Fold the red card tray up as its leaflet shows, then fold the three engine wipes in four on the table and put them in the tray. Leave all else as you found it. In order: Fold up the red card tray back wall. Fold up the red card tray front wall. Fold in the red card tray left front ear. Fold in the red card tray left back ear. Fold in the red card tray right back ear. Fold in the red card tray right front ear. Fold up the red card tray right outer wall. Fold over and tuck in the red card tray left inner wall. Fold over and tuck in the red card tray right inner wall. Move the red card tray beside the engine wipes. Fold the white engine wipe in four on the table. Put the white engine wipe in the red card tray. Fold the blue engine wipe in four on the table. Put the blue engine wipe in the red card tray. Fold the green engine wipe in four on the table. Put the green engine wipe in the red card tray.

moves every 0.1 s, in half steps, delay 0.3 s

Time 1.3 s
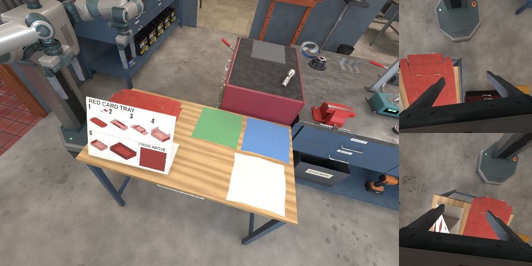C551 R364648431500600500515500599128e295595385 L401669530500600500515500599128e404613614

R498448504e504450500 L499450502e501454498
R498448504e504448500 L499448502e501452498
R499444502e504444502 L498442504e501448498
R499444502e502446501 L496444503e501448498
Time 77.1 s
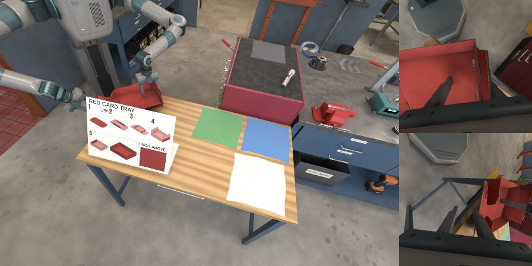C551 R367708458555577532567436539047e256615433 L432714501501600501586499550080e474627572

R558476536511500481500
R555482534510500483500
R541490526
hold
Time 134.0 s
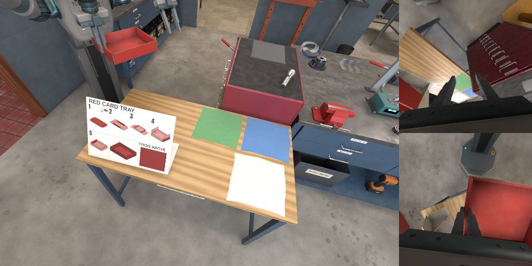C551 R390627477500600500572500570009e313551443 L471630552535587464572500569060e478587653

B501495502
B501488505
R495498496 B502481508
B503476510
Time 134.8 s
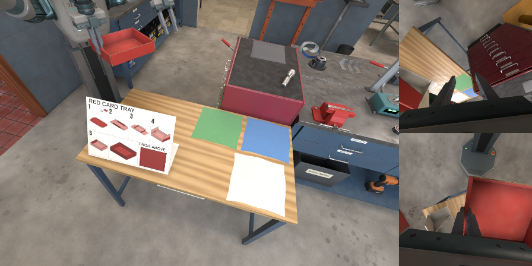C551 R387627471500600500570500572009e310551434 L465630548536587465570500571060e469587649

B507449522
B508444523
B508440525
B508437527
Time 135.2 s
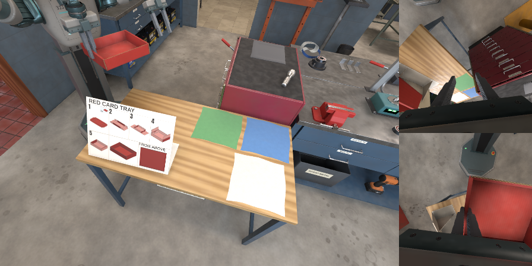C551 R382627460500600500565500576009e307551418 L456630541538587467566500575060e453587643

B509434528
B510432529
B511430530
B511428531
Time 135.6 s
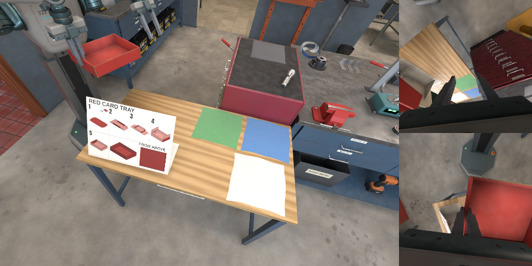C551 R375627443500600500559500581009e304551396 L442630530540587470560500580060e432587631

B510426531
B510426531
B511426531
B511427531
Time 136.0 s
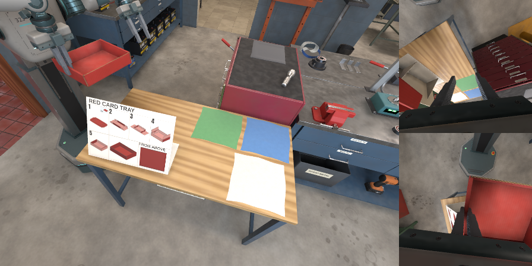C551 R370627423500600500552500586009e303551371 L428630517543587474552500585060e409587616

B510428531
B510429530
B510431529
B510434528
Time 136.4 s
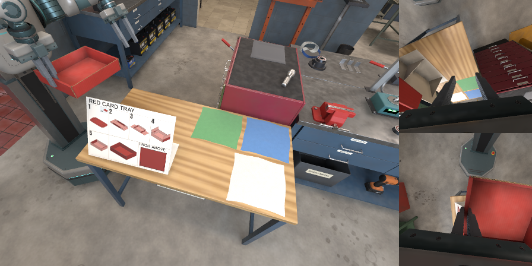C551 R365627403500600500543500590009e304551344 L415630501545587478544500590060e386587599

B509438527
B508441525
B507445523
B507449522
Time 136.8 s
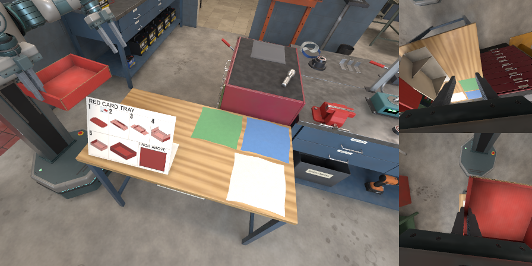C551 R363627384500600500536500593009e308551321 L404630486547587482536499593060e368587581

B506454520
B506459517
B505465515
B504470513
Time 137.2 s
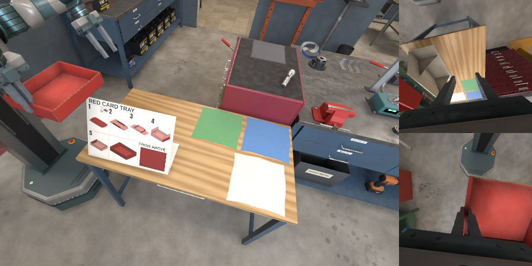C551 R363627369500600500529500596009e311551303 L397630474548587486530499595060e354587567

B503476510
B502482507
B501489505
B500495503
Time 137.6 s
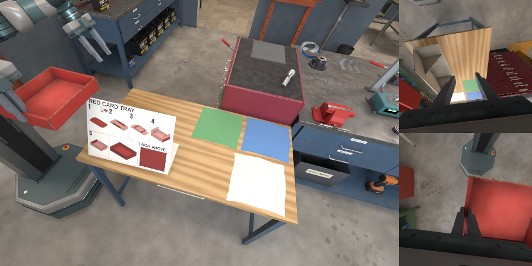C551 R363627361500600500526500597009e314551292 L393630466548587487526499597060e347587557

B500496503
B501492507
B502484514
B502477520
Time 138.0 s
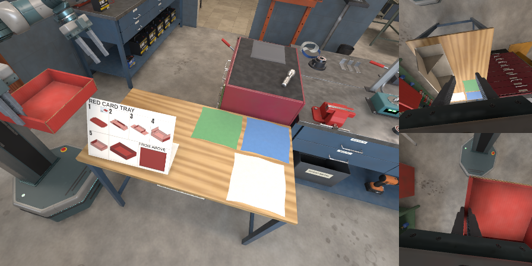C551 R363627359500600500525500597009e315551289 L392630465548587488525500597060e345587555

B503470526
B504463532
B505457538
B506452543
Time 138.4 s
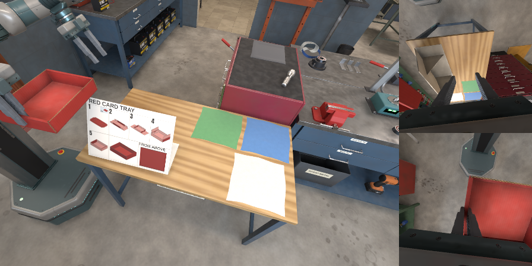C551 R365627356500600500519500598009e321551284 L388630464549587491520500598060e336587551

B507447547
B507441552
B508437555
B509434558
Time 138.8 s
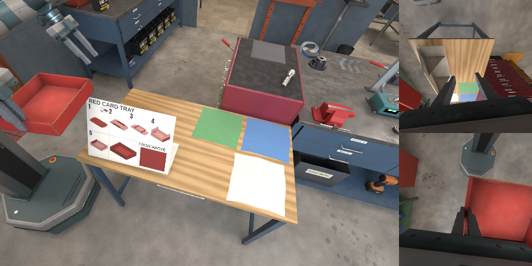C551 R369627352500600500507500600009e335551274 L379630461550587497507500600060e316587541

B510432561
B510429563
B510428564
B510428564
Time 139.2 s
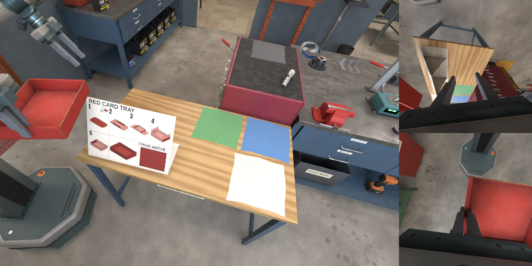C551 R376627345500600500490500599009e356551263 L367630454550587505490500600060e292587523

B510428564
B510428564
B510430562
B509432560
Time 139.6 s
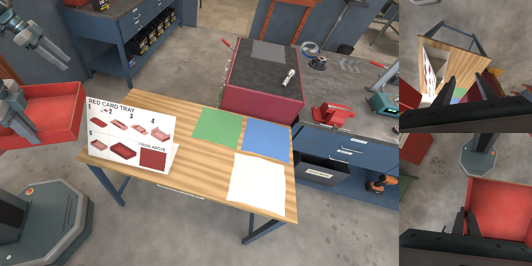C551 R385627340500600500471500596009e381551255 L355630446548587515471500596060e268587498

B508435557
B508439554
B508444550
B507448546
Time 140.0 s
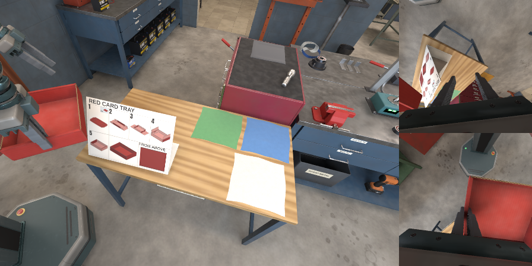C551 R395627336500600500454500589009e405551252 L346630435544587523454500589060e251587471

B505453542
B504459536
B504466530
B503473524
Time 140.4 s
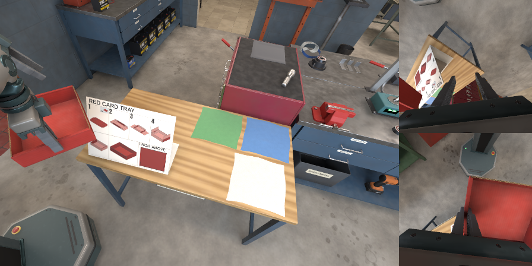C551 R403627335500600500442500581009e425551253 L341630426541587529442499582060e241587448

B502480519
B501487512
B501494506
B500497502
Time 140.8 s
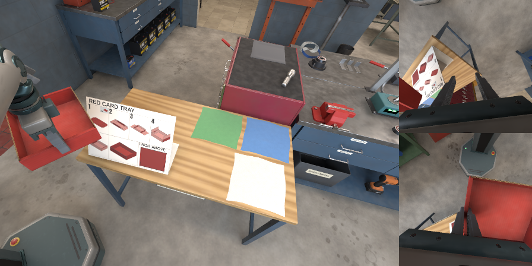C551 R407627334500600500436500577009e435551255 L338630420538587532436499577060e237587435

B501495502
B503490503
B505484505
B506479506
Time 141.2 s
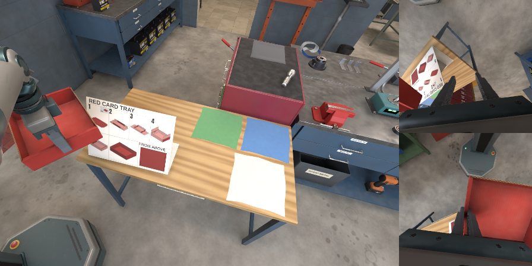C551 R407627335500600500435500576009e437551255 L337630420538587532435500576060e237587433

B507475508
B508471510
B510467512
B511463513
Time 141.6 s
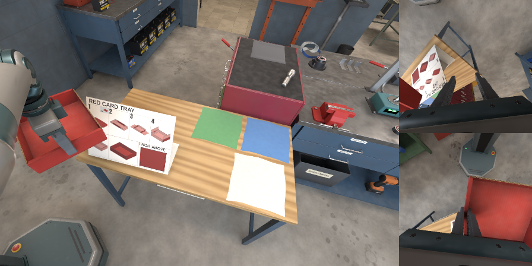C551 R414627332500600500434500575009e445551253 L343630415537587533434500575060e242587427

B512458514
B513454516
B515451517
B516447518
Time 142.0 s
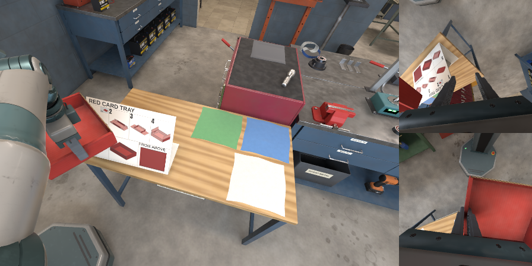C551 R425627328500600500431500572009e459551250 L350630409536587534431500573060e249587416

B517444519
B518441521
B519439521
B519436522
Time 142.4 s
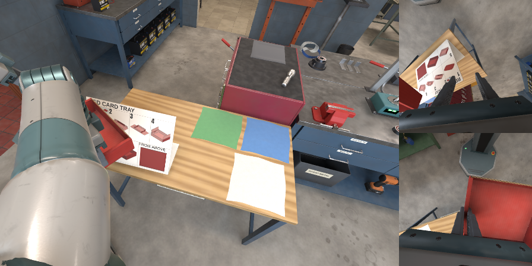C551 R441627322500600500427500568009e480551246 L363630399534587536427500569060e261587401

B520434523
B521432524
B521430524
B521429525
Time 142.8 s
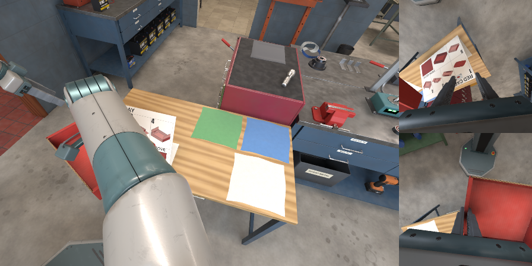C551 R462627316500600500423500563009e505551243 L378630388532587539423500564060e277587383

B522428525
B522428525
B522427525
B523427525
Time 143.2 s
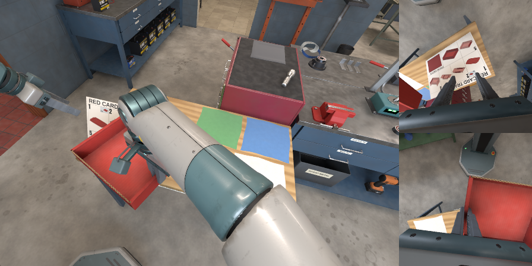C551 R485627312500600500418500558009e534551242 L397630377529587541418500558060e296587364

B523427525
B522428525
B521429525
B521430524
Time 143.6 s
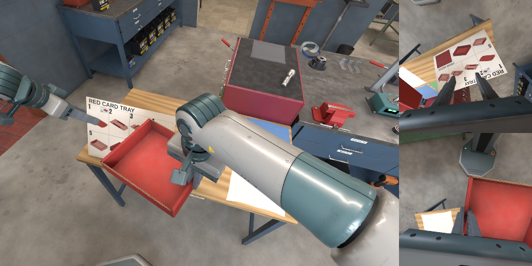C551 R510627309500600500414500551009e563551243 L416630367525587543414500552060e317587347

B521432524
R499498497 B521433523
B520435522
B519438522
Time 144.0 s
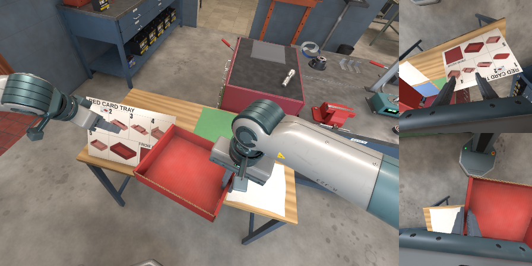C551 R533627307500600500411500545009e591551246 L436630359522587545411500545060e338587332

B518441521
B517443520
B515447518
B515450517
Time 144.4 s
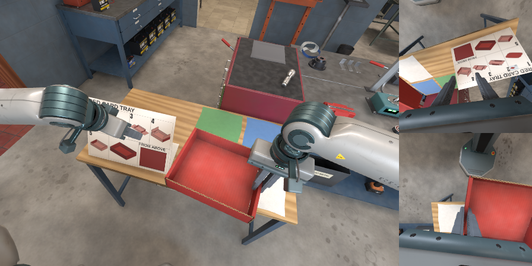C551 R555627308500600500408500539009e616551251 L454630353519587546408499539060e358587320

B514454516
B513457515
B511461513
B510465512
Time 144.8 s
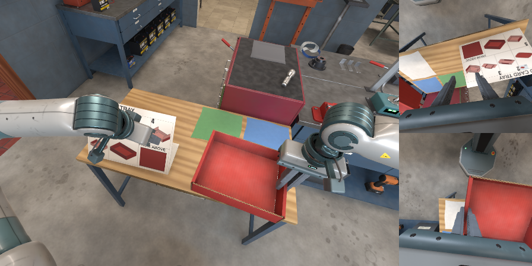C551 R572627309500600500406500534009e636551255 L469630349517587547406499534060e374587311

B509470511
B507475509
B506479507
B505484505
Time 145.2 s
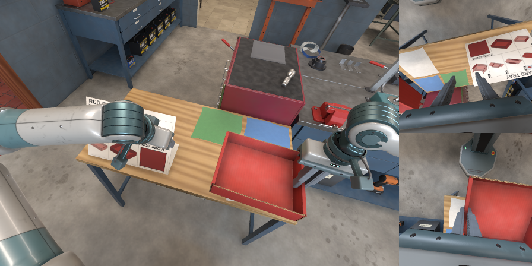C551 R584627311500600500405500530009e650551259 L479630347515587548405499531060e386587305

B504488504
B502493503
hold
hold
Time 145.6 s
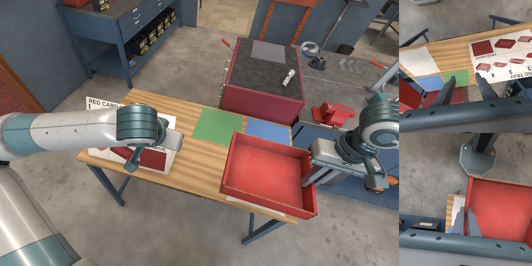C551 R589627312500600500404500529009e657551261 L485630346514587548404499529060e392587303

R481522517
R466546539
R456566557500498500500
R453570562
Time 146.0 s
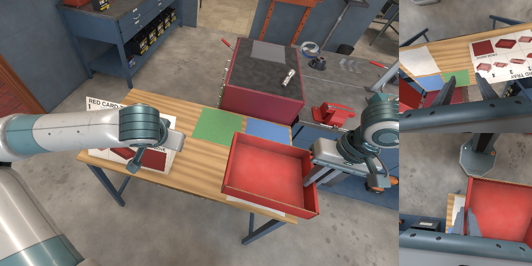C551 R589628313500600500404500529009e657551262 L484630346514587548404500529060e393587302

R451570561e445538569
R450570558502498501500e445538565
R450568558
R452570559
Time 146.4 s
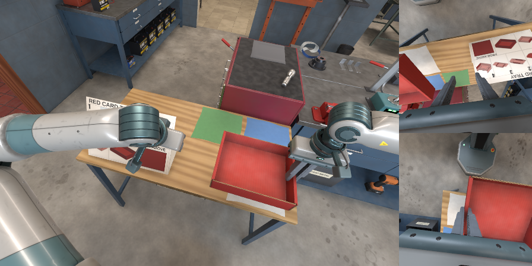C551 R581640323501600499404501528009e648557275 L485630346514587548404500529060e393587302

R451570561502498501500
R451570561
R452570559504498502500
R451570557504498502500e439554549
